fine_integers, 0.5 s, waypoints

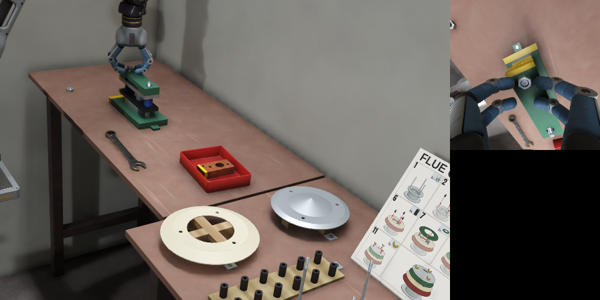R 834 173 979, -1 0 -100, 91 -41 -1, 28, tips 18 -22 130, 18 22 130, -18 22 131, -18 -21 130. Camera 25 -1435 1650, 54 71 -45, 83 -55 10
83403,17252,97945,-26304,-17103,70,2781,1849,-2206,13038,1842,2175,13049,-1842,2158,13055,-1842,-2146,13049

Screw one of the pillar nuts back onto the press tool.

85435,17592,97858,-13065,-28531,43,2774,1849,-2273,13038,1842,2239,13043,-1842,2117,12988,-1842,-2105,12982
